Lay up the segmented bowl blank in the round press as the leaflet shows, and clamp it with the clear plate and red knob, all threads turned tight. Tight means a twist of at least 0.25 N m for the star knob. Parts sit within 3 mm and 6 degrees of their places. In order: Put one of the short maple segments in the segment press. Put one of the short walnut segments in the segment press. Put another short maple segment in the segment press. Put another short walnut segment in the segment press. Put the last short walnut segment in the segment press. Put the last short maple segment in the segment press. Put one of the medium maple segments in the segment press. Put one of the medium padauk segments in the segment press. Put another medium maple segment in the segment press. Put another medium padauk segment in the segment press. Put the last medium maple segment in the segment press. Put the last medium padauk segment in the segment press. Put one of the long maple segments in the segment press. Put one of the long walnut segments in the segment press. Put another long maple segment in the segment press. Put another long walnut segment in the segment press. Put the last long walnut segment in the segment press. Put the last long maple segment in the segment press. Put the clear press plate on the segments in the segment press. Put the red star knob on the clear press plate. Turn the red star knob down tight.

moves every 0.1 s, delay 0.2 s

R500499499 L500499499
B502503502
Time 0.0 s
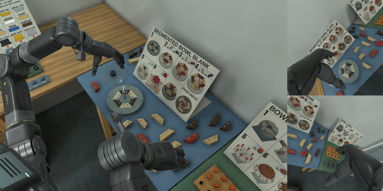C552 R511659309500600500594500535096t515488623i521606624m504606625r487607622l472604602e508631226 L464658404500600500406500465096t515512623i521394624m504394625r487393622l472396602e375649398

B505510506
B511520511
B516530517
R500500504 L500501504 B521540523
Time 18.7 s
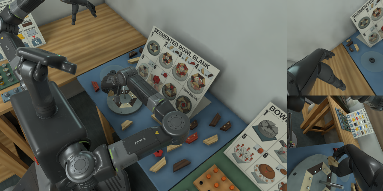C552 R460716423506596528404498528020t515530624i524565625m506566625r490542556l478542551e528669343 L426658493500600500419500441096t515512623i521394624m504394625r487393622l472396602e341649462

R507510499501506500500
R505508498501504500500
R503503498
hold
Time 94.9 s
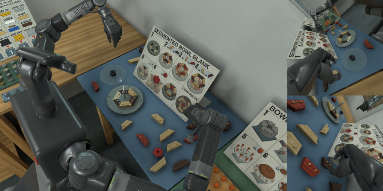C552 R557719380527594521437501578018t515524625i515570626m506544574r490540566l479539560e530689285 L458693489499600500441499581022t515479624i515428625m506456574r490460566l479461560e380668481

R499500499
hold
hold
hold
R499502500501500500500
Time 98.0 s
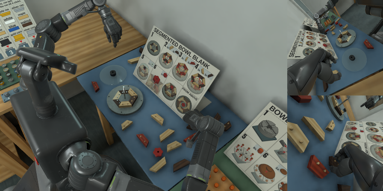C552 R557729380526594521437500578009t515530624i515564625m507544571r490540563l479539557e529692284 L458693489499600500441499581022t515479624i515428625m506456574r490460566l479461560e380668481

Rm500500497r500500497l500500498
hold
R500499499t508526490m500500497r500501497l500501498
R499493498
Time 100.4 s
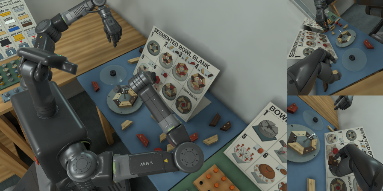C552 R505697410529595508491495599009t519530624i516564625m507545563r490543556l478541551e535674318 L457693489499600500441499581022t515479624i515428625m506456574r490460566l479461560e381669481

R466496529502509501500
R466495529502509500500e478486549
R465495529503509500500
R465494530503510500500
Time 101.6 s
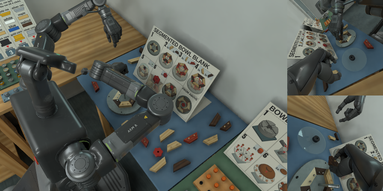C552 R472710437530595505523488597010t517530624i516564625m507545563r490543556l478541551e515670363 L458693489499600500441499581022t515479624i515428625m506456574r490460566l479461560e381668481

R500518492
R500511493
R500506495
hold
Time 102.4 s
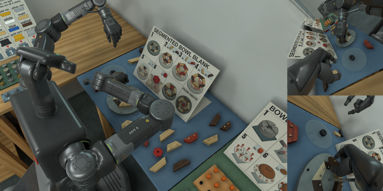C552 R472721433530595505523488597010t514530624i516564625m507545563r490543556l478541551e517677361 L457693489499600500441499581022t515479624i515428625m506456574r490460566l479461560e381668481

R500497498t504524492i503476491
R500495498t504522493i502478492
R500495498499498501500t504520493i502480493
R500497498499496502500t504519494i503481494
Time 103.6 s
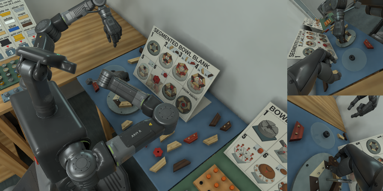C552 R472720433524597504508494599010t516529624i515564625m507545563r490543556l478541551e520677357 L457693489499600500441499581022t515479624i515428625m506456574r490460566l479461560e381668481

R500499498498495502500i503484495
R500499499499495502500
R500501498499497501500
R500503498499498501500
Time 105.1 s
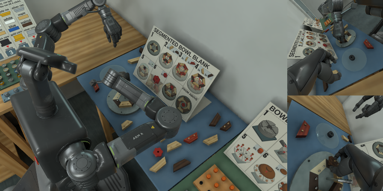C552 R472722433519598502498498600010t516529624i516564625m507545563r490543556l478541551e522678354 L457693489499600500441499581022t515479624i515428625m506456574r490460566l479461560e381669481

R500499498500499499500
R500499498500499498500
R499499498500499497500
R498499498500499497500
R499499498500498496500
R499498498500498495500
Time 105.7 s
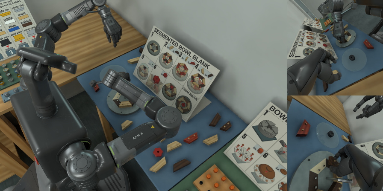C552 R473722433521598502497498600010t516529624i516564625m507545563r490543556l478541551e522678354 L457693489499600500441499581022t515479624i515428625m506456574r490460566l479461560e381669481

R499499497500498495500
R498499497500498495500
R499499497500498496500
R499499498501498496500
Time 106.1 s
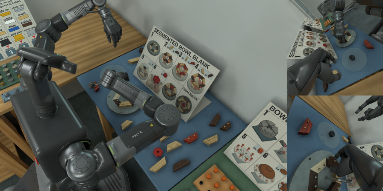C552 R472722432528596503494499600010t516529624i516564625m507545563r490543556l478541551e521676355 L457693489499600500441499581022t515479624i515428625m506456574r490460566l479461560e381669481

R499499498501498497500
R499499498500499498500
R500499498500499498500
hold
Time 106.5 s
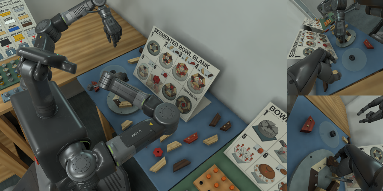C552 R472722432533594504491499600010t516529624i516564625m507545563r490543556l478541551e521675356 L457693489499600500441499581022t515479624i515428625m506456574r490460566l479461560e381669481

hold
hold
R499500499
R499501499
R499502499
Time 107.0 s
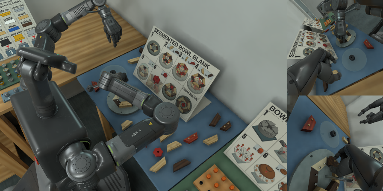C552 R472722432535594505490499599010t516529624i516564625m507545563r490543556l478541551e520675356 L457693489499600500441499581022t515479624i515428625m506456574r490460566l479461560e381669481

R500502499500501501500
R499502499
R499502499500500500500
R499503499
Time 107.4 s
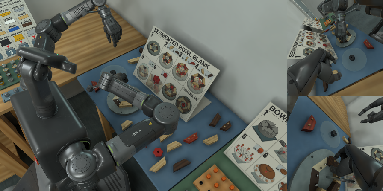C552 R472723432534594504491499600010t516529624i516564625m507545563r490543556l478541551e520676356 L457693489499600500441499581022t515479624i515428625m506456574r490460566l479461560e381669481

R499504499
R500503499
R500498499
Rt503517495i501484495
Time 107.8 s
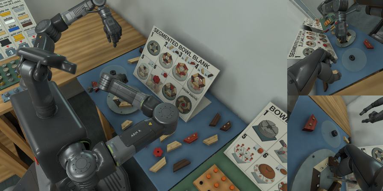C552 R472724432534594504491499600010t515529624i516564625m507545563r490543556l478541551e520676357 L457693489499600500441499581022t515479624i515428625m506456574r490460566l479461560e381669481

hold
hold
hold
hold
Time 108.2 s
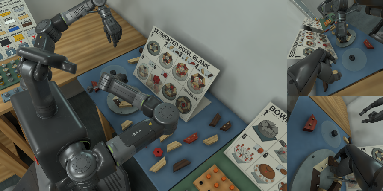C552 R472724432534594504490499600010t516529625i515564625m507545563r490543556l478541551e520676356 L457693489499600500441499581022t515479624i515428625m506456574r490460566l479461560e381669481

hold
R500500499
R500501499
R500502499
R500502499
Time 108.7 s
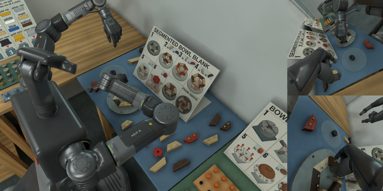C552 R472725432534594504490499600010t516529625i515564625m507545563r490543556l478541551e520676356 L457693489499600500441499581022t515479624i515428625m506456574r490460566l479461560e381669481

hold
hold
R500499499
hold
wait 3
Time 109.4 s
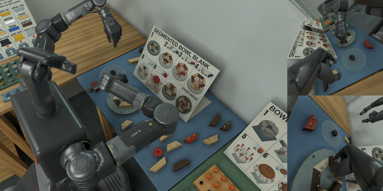C552 R472725432534594504490499600010t516529624i515564625m507545563r490543556l478541551e520677356 L457693489499600500441499581022t515479624i515428625m506456574r490460566l479461560e381669481

R500499499
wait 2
Rt501513497i502488497
Rt500504499i500496499
Rt500499500i500501500
Rt500499500i500501500
Rt500499500i500502500
Rt500498500i500502500
Rt500495500i500505500m500500502r500499501l500499501
Rt500494500i500505500m500499506l501498503
Rt500496500m500498507r500498506l501498505
Rm500499507r500499504
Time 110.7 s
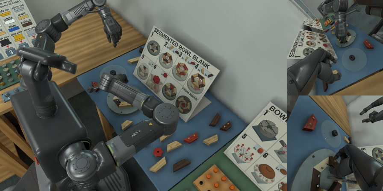C552 R472725432534594504490499600018t516524625i515570626m507545564r490543556l478541551e520677356 L457693489499600500441499581022t515479624i515428625m506456574r490460566l479461560e381669481

Rm500500505r500498506
Rm500500502r500499505l500500502
Rm500500502
Rl500500502
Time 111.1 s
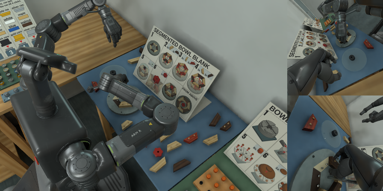C552 R472725432534594504490499600022t516521625i515572626m507543572r490540563l479539556e520677356 L457693489499600500441499581022t515479624i515428625m506456574r490460566l479461560e381669481

Rr500500501
Rl500500502
Rt499501500
R500498498i500499500
R500494499t500506499i501494499r500500499l501500500
R500487499t500502500i500498500r500500501
R499478500r500500501
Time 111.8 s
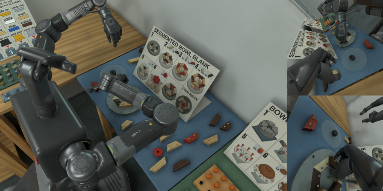C552 R472725432534594504490499600021t515521625i515572626m507543573r490540566l478539559e520677356 L457693489499600500441499581022t515479624i515428625m506456574r490460566l479461560e381669481

R499470502
R499463505
R501458507
R505456504500499500500e497475499
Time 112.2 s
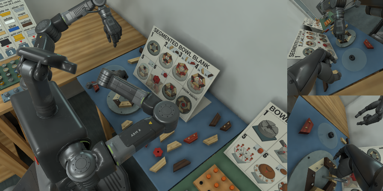C552 R472718432534594504490499600018t515524625i515570626m507543573r490540566l479539559e520672357 L457693489499600500441499581022t515479624i515428625m506456574r490460566l479461560e381669481

R510458497
R520471485500497499500
R530486474500496499500
R535495469500495499500
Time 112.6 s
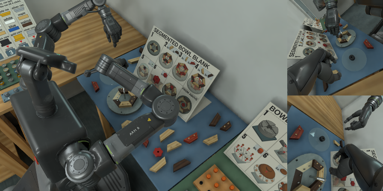C552 R473701435534594504489499599018t515523625i515570626m507543574r490540567l479539559e519663356 L457693489499600500441499581022t515479624i515428625m506456574r490460566l479461560e381668481

R536498468501495498500
R533499468500495498500
R532500468500495498500e515506453
R534500467500495498500
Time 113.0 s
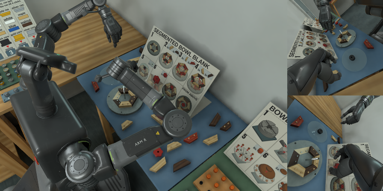C552 R488696423536593507483499598018t515523625i515570626m507543574r490540567l479539559e528664339 L458693489499600500441499581022t515479624i515428625m506456574r490460566l479461560e381668481

R535500467500495499500
R536500466500495499500
R536500466500495499500
R534500467500495498500
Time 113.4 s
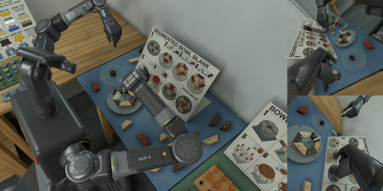C552 R502696410538592511475499597018t515523625i515570626m507543574r490540567l479539559e534668319 L457693489499600500441499581022t515479624i515428625m506456574r490460566l479461560e380668481

R534501469500495498500
R537502470500495498500
R540503472500495498500
R542504475500495498500
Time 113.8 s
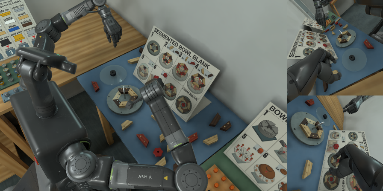C552 R517697397539591514468499595018t515523625i515570626m507543574r490540567l479539559e534672298 L457693489499600500441499581022t515479624i515428625m506456574r490460566l479461560e380668481

R543506479500495498500e493505474
R543508483500495497500
R543508486500495497500
R543507488500495497500
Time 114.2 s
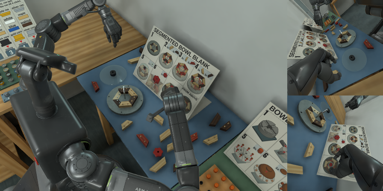C552 R535699388540590517461500592018t515523625i515570626m507543574r490540567l479539559e531676284 L457693489499600500441499581022t515479624i515428625m506456574r490460566l479461560e381669481

R544508487500495497500
R545508487500494497500
R545507487500494497500
R544508488500495497500
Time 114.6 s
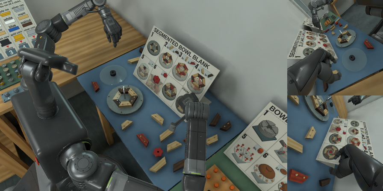C552 R553702383542588520454502589018t515523625i515570626m507543574r490540567l479539559e530678280 L458692489499600500441499581022t515479624i515428625m506456574r490460566l479461560e381669481

R545509489500495497500e503502509
R544509489501495497500
R542508488501495496500
R540512490500496497500
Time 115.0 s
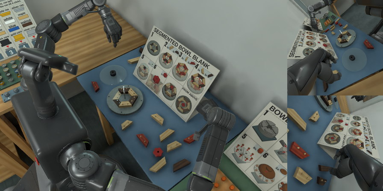C552 R570706379543587523448503586018t515523625i515570626m507543574r490540567l479539559e531681283 L458693489499600500441499581022t515479624i515428625m506456574r490460566l479461560e381669481

R534515495500497498500
R525518501500498498500
R517521505
R511519507
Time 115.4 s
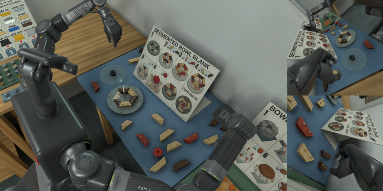C552 R590711375544585527442504582018t515523625i515570626m507543574r490540567l479539559e533683290 L458693488499600500441499581022t515479624i515428625m506456574r490460566l479461560e381669481

R508515506
R505509503
R502506501
hold
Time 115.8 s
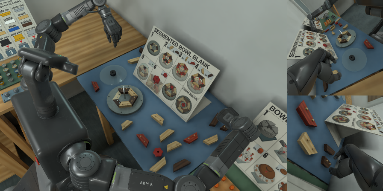C552 R596720378545585528442505581018t515523625i515570626m507543574r490540567l479539559e534686296 L458693489499600500441499581022t515479624i515428625m506456574r490460566l479461560e381669481

R500500500
hold
hold
R499498499
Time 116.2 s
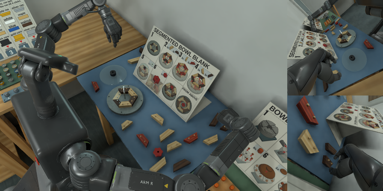C552 R596722378545585527442505581018t515523625i515570626m507543574r490540567l479539559e534686297 L458693488499600500441499581022t515479624i515428625m506456574r490460566l479461560e381669481

hold
R499500499
R500502500
R500504501500499500500
R500505501
R499505500
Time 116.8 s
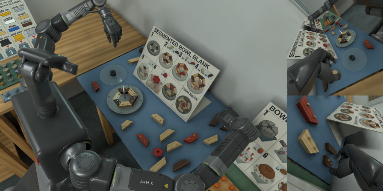C552 R596722378546585527442505581018t515523625i515570626m507543574r490540567l479539559e534687297 L458693489499600500441499581022t515479624i515428625m506456574r490460566l479461560e381669481

R499505500
R499505500
R499505500
R499505500
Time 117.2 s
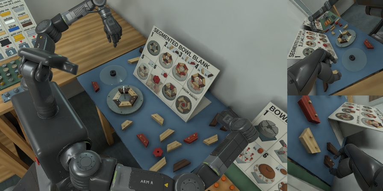C552 R597724379545585528441505581018t515523625i515570626m507543574r490540567l479539559e534688298 L458693489499600500441499581022t515479624i515428625m506456574r490460566l479461560e381669481

R499505499
R499504499e499499500
R499504499
R500503499
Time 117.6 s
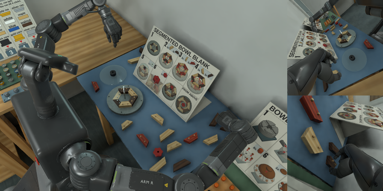C552 R597727379545585528441505581018t515523625i515570626m507543574r490540567l479539559e533689298 L458693489499600500441499581022t515479624i515428625m506456574r490460566l479461560e381669481

hold
hold
hold
hold
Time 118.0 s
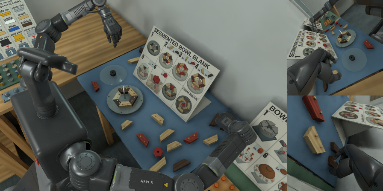C552 R597729379545585528441505581018t515523625i515570626m507543574r490540567l479539559e533689298 L458693489499600500441499581022t515479624i515428625m506456574r490460566l479461560e380669481

R499499499
hold
R498499499
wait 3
Rt500505500i500495500
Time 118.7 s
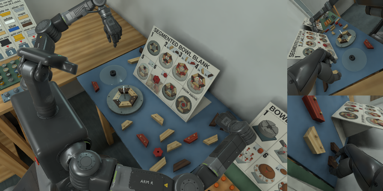C552 R597729379545585528441505581018t515523625i515570626m507543574r490540567l479539559e533689298 L458693489499600500441499581022t515479624i515428625m506456574r490460566l479461560e380669481

Rt500506500i500494500
Rt500506500i500494500
Rt500503500
Rt501506498i501493498r500500499
Rt501512496i502488496m500500498r500500497l500500498
Rt501516495i502483495m500500497
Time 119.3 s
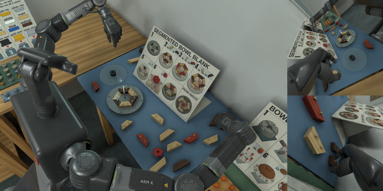C552 R596729379545585528441505581012t515528625i515566626m507543574r490540567l479539559e533689298 L458693489499600500441499581022t515479624i515428625m506456574r490460566l479461560e380669481

Ri502485495m500500497r500500497l501500497
Ri502484495m500500497r500500497
Rm500500497r500500497l501501498
Rt501516495m500500497r500500497l500500498
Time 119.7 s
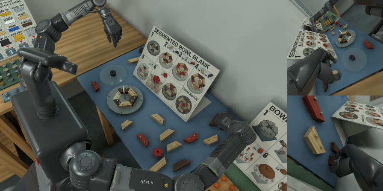C552 R597729379545585528441505581010t515529624i515564625m507543571r490540563l479539557e533689298 L458693489499600500441499581022t515479624i515428625m506456574r490460566l479461560e380669481

hold
Rm500500497r500501497l500500498
R499496499
R497491498m500500497r500501497l500501498
R495483497
R493474496
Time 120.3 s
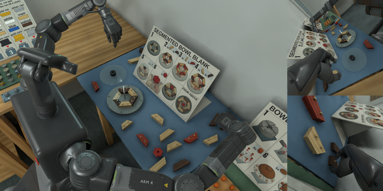C552 R596729379545585528441505581010t515529624i515564625m507543566r490541559l479540553e533689298 L458693489499600500441499581022t515479624i515428625m506456574r490460566l479461560e380669481

R487470496501498500500m500501499r500501499l500501499
R475472497501494500500
R464476497500492500500
R457481497500490500500m499501499r499502499e495493478
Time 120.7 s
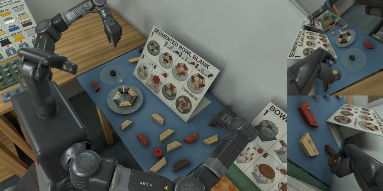C552 R593720378545585529440505580010t515529624i515564625m507544564r490541557l478541552e533686294 L458693489499600500441499581022t515479624i515428625m506456574r490460566l479461560e380669481

R455486497500489500500
R453487498500488501500
R453487498500488501500
R454487498500488501500
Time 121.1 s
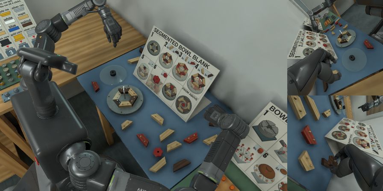C552 R577712377541584534430505571011t515529624i515564625m506545563r490543556l478541551e531683285 L457692488499600500441499581022t515479624i515428625m506456574r490460566l479461560e380669481

R455487499500488501500
R455486501501488501500
R455487503500487501500e499495496
R455488505500487501500
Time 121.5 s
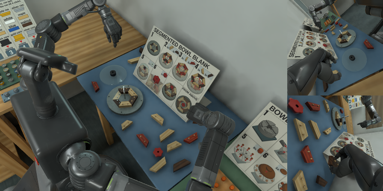C552 R557706376535584541419505558011t515529624i515564625m506545562r490543556l478541551e529683279 L458693488499600500441499581022t515479624i515428625m506456574r490460566l479461560e381669481

R456489507500486501500
R456492509501485500500
R456494511501484500500
R458495514500483501500
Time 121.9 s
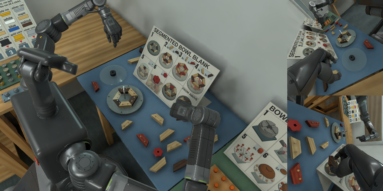C552 R538702378526585547409504542011t515529624i515564625m506545562r490543556l478541551e529681278 L458693489499600500441499581022t515479624i515428625m506456574r490460566l479461560e381669481

R458495516500483501500e508499524
R458495517500483501500
R458494517500483500500
R459494517500483500500
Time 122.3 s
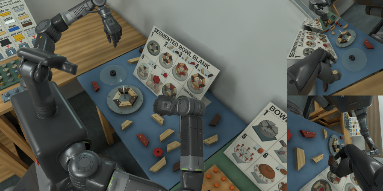C552 R520700384514584552402504519011t515529624i515564625m506545562r490543556l478541551e531682286 L458693489499600500441499581022t515479624i515428625m506456574r490460566l479461560e381669481

R459494517501483501500
R458494518501483501500e505498537
R457494517501483501500
R458494517500483500500
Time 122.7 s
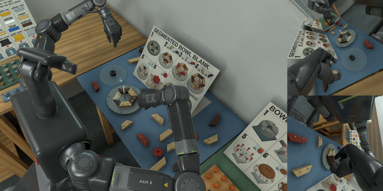C552 R502698392500584554400503495011t515529624i515564625m506545562r490543556l478541551e534682300 L458693489499600500441499581022t515479624i515428625m506456574r490460566l479461560e381669481

R458493516500483500500
R459493517500483501500e496495545
R460494517501484501500
R460495517501483501500
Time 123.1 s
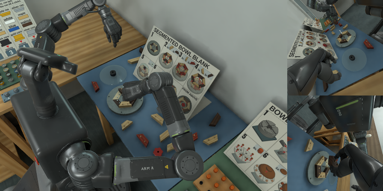C552 R483695399487584552405503470011t515529624i515564625m506545562r490543556l478541551e535681317 L457693489499600500441499581022t515479624i515428625m506456574r490460566l479461560e381669481

R463502516501484500500
R473516514500488500500
R485530511500493500500e492515517
R497538506
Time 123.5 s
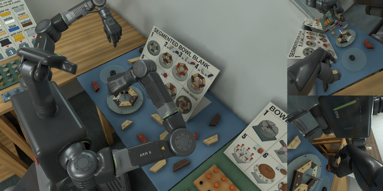C552 R466694407474584548414503448011t515529624i515564625m506545562r490543556l478541551e530680336 L457693489499600500441499581022t515479624i515428625m506456574r490460566l479461560e381669481

R504538502501499500500
R506535501
R506529502e500514496
R505521503
